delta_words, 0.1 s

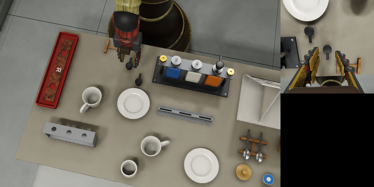R -38 1149 561, 0 100 0, -98 0 21, 43. Camera 1221, 0 94 34, 100 0 0

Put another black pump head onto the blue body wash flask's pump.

R down 3
